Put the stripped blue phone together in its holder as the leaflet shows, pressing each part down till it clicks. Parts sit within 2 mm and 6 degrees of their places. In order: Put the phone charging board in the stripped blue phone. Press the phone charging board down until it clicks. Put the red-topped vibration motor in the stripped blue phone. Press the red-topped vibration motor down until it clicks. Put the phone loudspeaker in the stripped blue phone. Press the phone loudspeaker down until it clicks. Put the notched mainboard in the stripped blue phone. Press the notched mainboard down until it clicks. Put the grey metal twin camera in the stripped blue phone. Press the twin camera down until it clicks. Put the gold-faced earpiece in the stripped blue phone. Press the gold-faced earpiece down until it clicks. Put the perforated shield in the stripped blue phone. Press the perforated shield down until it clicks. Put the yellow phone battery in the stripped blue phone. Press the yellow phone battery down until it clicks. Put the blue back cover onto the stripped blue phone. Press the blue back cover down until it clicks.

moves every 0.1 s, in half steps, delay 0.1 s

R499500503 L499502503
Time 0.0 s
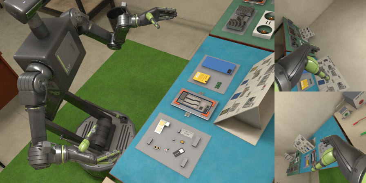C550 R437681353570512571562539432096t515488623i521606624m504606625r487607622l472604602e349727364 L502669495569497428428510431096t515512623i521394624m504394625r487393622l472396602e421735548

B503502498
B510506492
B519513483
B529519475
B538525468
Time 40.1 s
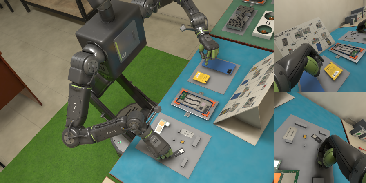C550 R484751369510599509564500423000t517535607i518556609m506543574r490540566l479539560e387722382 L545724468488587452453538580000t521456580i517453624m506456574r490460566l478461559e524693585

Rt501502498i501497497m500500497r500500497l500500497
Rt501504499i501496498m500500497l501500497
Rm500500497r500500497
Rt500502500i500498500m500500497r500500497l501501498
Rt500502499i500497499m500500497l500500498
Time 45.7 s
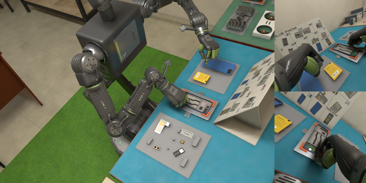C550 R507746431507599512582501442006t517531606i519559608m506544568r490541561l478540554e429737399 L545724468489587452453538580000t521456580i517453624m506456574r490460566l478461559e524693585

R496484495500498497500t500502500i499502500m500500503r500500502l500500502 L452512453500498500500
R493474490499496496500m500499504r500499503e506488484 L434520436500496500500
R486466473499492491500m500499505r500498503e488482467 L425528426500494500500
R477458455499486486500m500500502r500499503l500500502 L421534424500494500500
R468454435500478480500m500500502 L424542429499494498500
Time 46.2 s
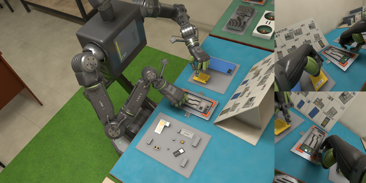C550 R505739427512599511584496446005t517533606i518561608m506543572r490540564l478540556e428735395 L530729453489587452450537578000t521456580i517453624m506456574r490460566l478461559e521717571

R461454422500472473500 L432542436499496498500
R457460415501470470500r500500501l501500501 L449538453
R455466414503468470500 L466526470500498500500
R459472416503468470500 L483514487
R464478422505472472500l500499501
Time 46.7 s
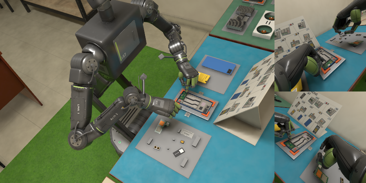C550 R495728405531593519592475470005t517533606i518562608m506543574r490540566l479540558e395721379 L516738440491587451448538577000t521456580i517453624m506456574r490460566l478461559e510736553

R474486440505478477500
R485492459504486485500
R493496480501494492500
R499500496
hold
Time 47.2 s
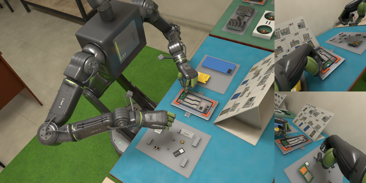C550 R490725393542587526591462482005t517533606i518562608m506543574r490540566l478539559e374698374 L516738440491587451448538576000t521456580i517453624m506456574r490460566l478461559e509737553

hold
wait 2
R501502504 L502504503
hold
R501502504 L502502503
hold
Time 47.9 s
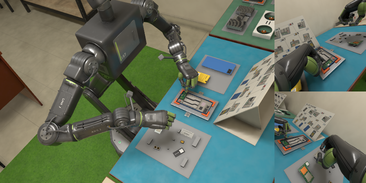C550 R491725393542587526591462482005t517533606i518562608m506543574r490540566l478539559e374698374 L516738440491587451448538576000t521456580i517453624m506456574r490460566l478461559e510737553

hold
L500502503
L494504499
L487504492
L478506484
L467506475502500499500
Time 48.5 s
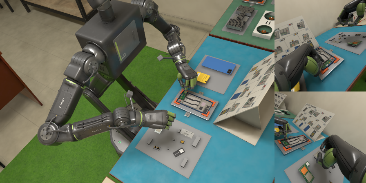C550 R491725393542587526591462482005t517533606i518562608m506543574r490540566l478539559e374698374 L515738439491587451448538576000t521456580i517453624m506456574r490460566l478461559e509738552

L463508472
L465510476
L476514483500502500500
L487518492
L494522499
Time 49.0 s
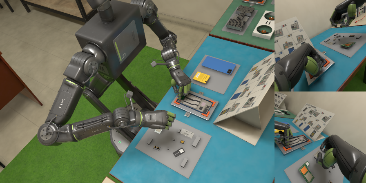C550 R491725393542587526591462482005t517533606i518562608m506543574r490540566l478539559e374698374 L507741432491587452449537577000t521456580i517453624m506456574r490460566l478461559e503743544

L497524502
L498528504
L498532504e499498508
L498534501i500499500e500498507
Li500499500
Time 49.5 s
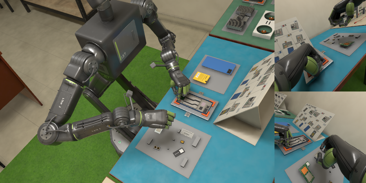C550 R490725394542587526591462482005t517533606i518562608m506543574r490540566l478539559e374698374 L506742433492586450449540576000t521456580i517451625m506456574r490460566l478461559e501743545

L500530500
L500522500
L502512499
L503498498
L510488503
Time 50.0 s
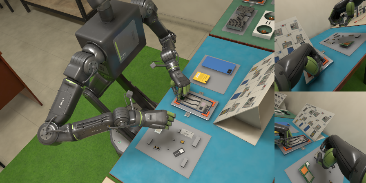C550 R491725393542587526591462482005t517533606i518562608m506543574r490540566l478539559e374698374 L506742433492587451449538577000t521456580i517452625m506456574r490460566l478461559e502743545

L521482515
L529484526i500498501
L538488532
L537492530
L530494525
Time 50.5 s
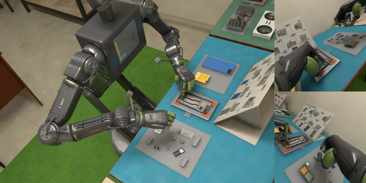C550 R491725393542587526591462482005t517533606i518562608m506543574r490540566l478539559e374698374 L513738437491587452449537577000t521456580i518452625m506456574r490460566l478461559e507739548

L519498516i499500500
L509500509
hold
hold
L500502500
R501492502e502482496 L500494500e504492495
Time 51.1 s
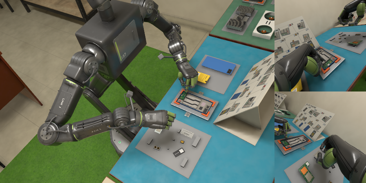C550 R491725393542587526591462482005t517533606i518562608m506543574r490540566l478539559e374698374 L516737440491587452449538577000t521456580i517452625m506456574r490460566l478461559e510736553

R501476502e502466496 L501478502e505474496
R501462502e500456497 L500462503e505460496
R501454502e500452497 L500454503e506456495
R500454503e500454497 L501454502e505458494
R500462503e500458500 L501462502e502460496
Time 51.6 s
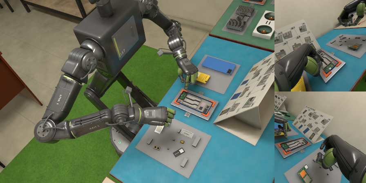C550 R491717393542587526591462482005t517533606i518562608m506543574r490540566l478539559e374690373 L516730440491587452449538577000t521456580i517452625m506456574r490460566l478461559e511729552

R498476501e498464501 L498476501e497462502
hold
L500502503
hold
hold
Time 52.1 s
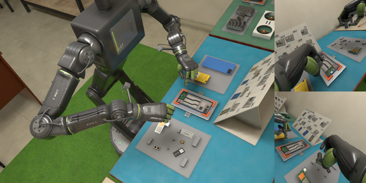C550 R491712393542587526591462482005t517533606i518562608m506543574r490540566l478539559e374684373 L516724440491587452449537577000t521456580i517452625m506456574r490460566l478461559e510722553

hold
R502502499501510502500t499490500i499509499 L511502512
R502508496502524503500t498485501i498517500 L525504524
R504514492505540506500t498484502 L542508541500502500500
R507516485505556506500t499490501 L554512555500504500500
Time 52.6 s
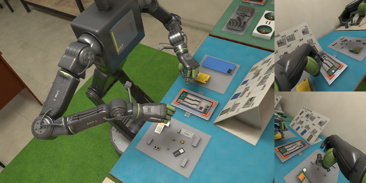C550 R491712392542587524589464474017t516525607i517569608m506543574r490540566l478539559e374688375 L519724442491587452449537577000t521456580i517452625m506456574r490460566l478461559e512720556

R509518479506568508500 L564518562500504500500
R508522477507574507500 L566526564498504501500
R507524475507574507500 L563532560498504501500
R509526474509574506500 L557534555500504500500
R510530476511574505500 L542526541
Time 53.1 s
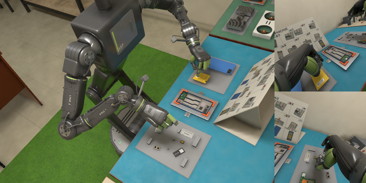C550 R493717386545589503560472425031t516515608i516578608m506543574r490540566l478539559e388715389 L535729458489587452451537579000t521456580i517452625m506456574r490460566l478461559e518702575

R508532477511572505500e602550550 L526520526500502500500
R508532477511572502500e599536545 L511512512
R510532476510572500500e596526544 L502504503
R510534476510574497500e598524560
R510536476510572497500e593518568
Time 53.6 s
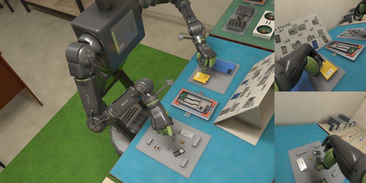C550 R496725378539591484499483401031t516515608i516578608m506543574r490540566l478539559e413728403 L542733464488587452453538580000t521456580i517452625m506456574r490460566l478461559e521693580

R507538475510572497500
R509538474508572494500
R507540473509572491500e585490550
R507542473507572490500e586484554
R506544478506564491500e576480541
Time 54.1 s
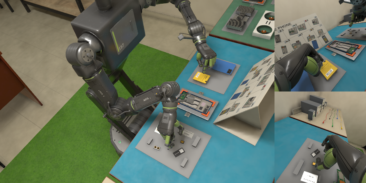C550 R498734371527591470436494423031t516515608i516578608m506543574r490540566l478539559e435730419 L542733464488587452453537580000t521456580i517452625m506456574r490460566l478461559e521693580

R506544481504552495500e561478523
R502534486502534496500e536484506
R500524493500518497500e516490498
R498514497e505496496
hold
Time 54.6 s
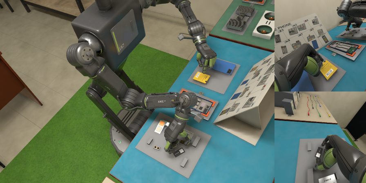C550 R500744366518591464410499455031t516515608i516578608m506543574r490540566l478539559e448726425 L542733464488587452453537580000t521456580i517452625m506456574r490460566l478461559e521693580

R497502500500500500500
hold
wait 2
L496500498
R496500498 L493500497
hold
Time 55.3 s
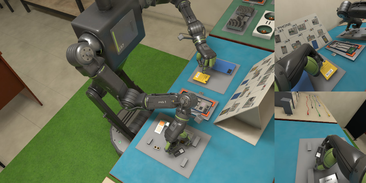C550 R500744366517591463410499456031t516515608i516578608m506543574r490540566l478539559e448725425 L541733464488587452453537580000t521456580i517452625m506456574r490460566l478461559e521693580

R496502498
hold
hold
R493510497
R492516496500500497500e489504488
R492522496e484504484
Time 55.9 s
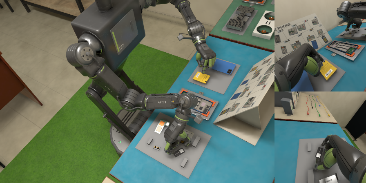C550 R499745366517591463410499456031t516515608i516578608m506543574r490540566l478539559e448726425 L541733464488587452453537580000t521456580i517452625m506456574r490460566l478461559e521694580

R492524496e486504488
R495520496e490502490
R497514500e493500487
hold
R497506500
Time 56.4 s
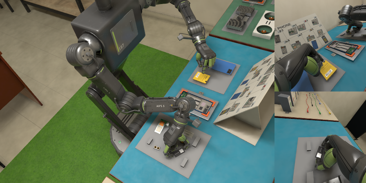C550 R498749365518591463410500456031t516515608i516578608m506543574r490540566l478539559e444727422 L541733464488587452453538580000t521456580i517452625m506456574r490460566l478461559e521694580

Rr500501501
hold
R499506498t501504499i501496499
R499508498t501505499
R497510500e496500491
Rt500501500i500499500
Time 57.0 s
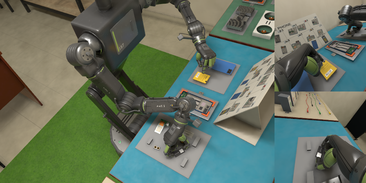C550 R498749365518591464410500456027t516517607i516576608m506543574r490540566l478539559e444726421 L541733464488587452453537580000t521456580i517452625m506456574r490460566l478461559e521694580

R496510498t500503499i500497499m500500499r500500499
Rt500504499i500495499m500500497r500500497l501500497
hold
Rm500500497r500500497
Rm500500497r500500497l501501498
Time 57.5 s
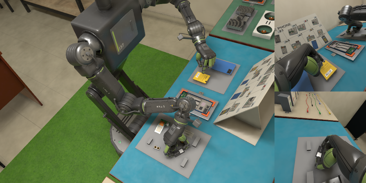C550 R498750365518591464410500456027t517518607i516576608m506543571r490540564l479539557e444726420 L541733464488587452453537580000t521456580i517452625m506456574r490460566l478461559e521694580

Rm500500497r500500497l500501498
R497506500
R497500500m500500497r500500497l500500498
R499492498e507498507
R497482500500498500500e512498513
R498472504500494500500m500501498r500501499l500501499e510500517
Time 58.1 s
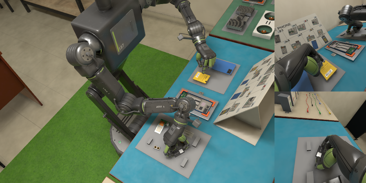C550 R498749365518591464410500456027t517518607i516576608m506543566r490540559l479540553e444727421 L541733464488587452453537580000t521456580i517452625m506456574r490460566l478461559e521694580

R497468510500490500500e505502514
R500472517499474498500e481508501 L497500500
R501478529500456500500t499504499r500501499e458516493
R502484538500440500500e441522493
R503488545500430500500e432522495
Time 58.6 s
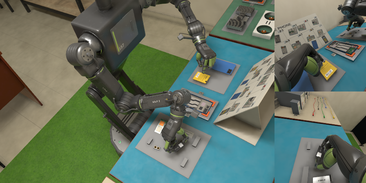C550 R499741369525591468421501439028t516518607i516576608m506544564r490541558l478541552e440729423 L541733464488587452453537580000t521456580i517452625m506456574r490460566l478461559e521693580

R505492548500426500500e429518490
R507492547500426500500e430512484
R507494547499426498500e432508477
R507494547499426498500e436502472
R507496547500426500500e441496466
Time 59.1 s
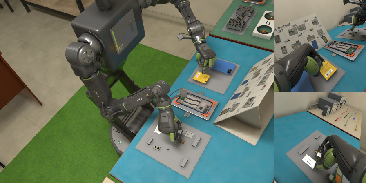C550 R501738383540591490476500403028t516518607i516576608m506544564r490541558l478541552e421733420 L541733464488587452453538580000t521456580i517452625m506456574r490460566l478461559e521694580

R508496546500426500500e448490459
R509498547502426499500e452484453
R511498546502426499500
R510498545502426499500
R511500546502426499500
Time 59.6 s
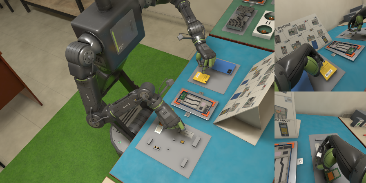C550 R504737397537591518544500410028t516518607i516576608m506544564r490541558l478541552e407730409 L541733464488587452453538580000t521456580i517452625m506456574r490460566l478461559e521693580

R513502545500426500500
R513502545500428500500
R514504547502426499500
R514504547502426499500
R515506548502426499500
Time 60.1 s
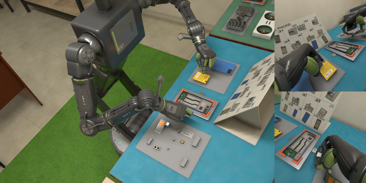C550 R506737411517591537591500459028t516518607i516576608m506544564r490541558l478541552e405723395 L541733464488587452453537580000t521456580i517452625m506456574r490460566l478461559e521693580

R515506548500426500500
R516508550500426500500
R516508553500426500500
R516510553500426500500
R513510552500426500500
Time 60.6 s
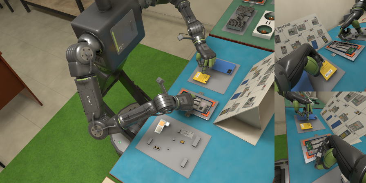C550 R509739425489591539596500528028t516518607i516576608m506544564r490541558l478541552e420717387 L541733464488587452453537580000t521456580i517452625m506456574r490460566l478461559e521694580

R512510551502430499500
R511510549502436499500
R508510539500450500500
R503506525499468498500
R500504510499484498500
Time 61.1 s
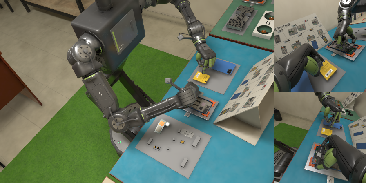C550 R512741438468591526563500578028t516518607i516576608m506544564r490541558l478541552e441713391 L541733464488587452453537580000t521456580i517452625m506456574r490460566l478461559e521693580

hold
R497502500
hold
R497502500
R497506500
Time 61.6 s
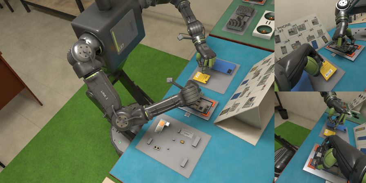C550 R512742439467592523557500582028t516518607i516576608m506544564r490541558l478541552e444712392 L541733464488587452453537580000t521456580i517452625m506456574r490460566l478461559e521694580

R494510499500502500500
R492516499
R492518499500502500500
R494516499
R497510500
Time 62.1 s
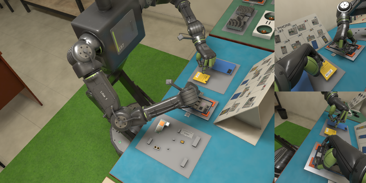C550 R511745439467591524558500581028t516518607i516576608m506544564r490541558l478541552e442713392 L541733464488587452453537580000t521456580i517452625m506456574r490460566l478461559e521693580

hold
hold
Rt500503499i501496498r500501500
R497500500t500501500i500499500
R497498500t500499500i500501500r500499500
R497494500t499496501i499503501r500499500
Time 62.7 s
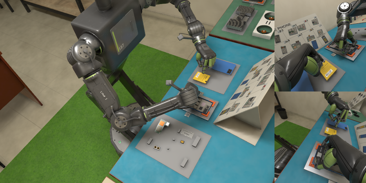C550 R511745439467591524559500581028t516518607i516576608m506544564r490542558l478541552e442713393 L541733464488587452453537580000t521456580i517452625m506456574r490460566l478461559e521693580

R499492498t499496502i499504502
R499492498500502500500m500499504r500500502l500499502 L493502497
R494486495503506500500t500499501i500501501m500500506r500499504l500499504 L482500488500496500500
R485480486503514500500m500500506 L466498477500490500500
R473478470502530503500m500500506l500500503 L440500462500480500500
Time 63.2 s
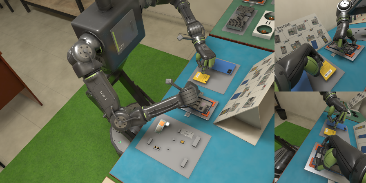C550 R511743439468591525560499580033t515514609i515580610m506544568r490541560l478540554e441713392 L540733463489587452452537579000t521456580i517452625m506456574r490460566l478461559e520696579

R460480455504546505500r500500502 L421504448502472499500
R451484442506558505500r500500502l500500502 L415510443500468497500
R446488438508566504500m500500501r500500502 L417516446499468498500
R446494438511568505500r500500502e377504487 L436516460500476500500
R447498440510566503500r500500503l501499502e377498497 L459512473502484499500
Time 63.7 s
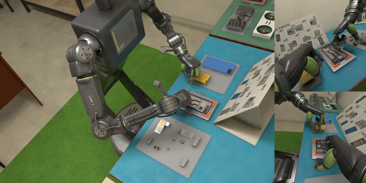C550 R501737427479589541589499546033t515514609i516580610m506543574r490540563l478540558e418715385 L521735450500587451434537565000t521456580i517452625m506456574r490460566l478461559e492725563

R448502441510566503500 L481508487
R445506441510568503500l501499501
R445512444510568500500 L501504502
R446514445509564499500
R449518450508558497500e405482543
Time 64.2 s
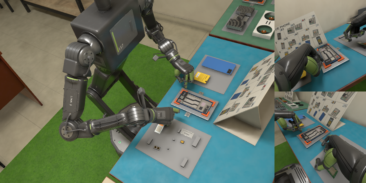C550 R488738410509584554599500484033t515514609i516580610m506543574r490540566l479539560e385711387 L516737446504587451430537561000t521456580i517452625m506456574r490460566l478461559e483730556

R460524458508552497500
R473524473506536498500
R485520486503520500500
R495512494
hold
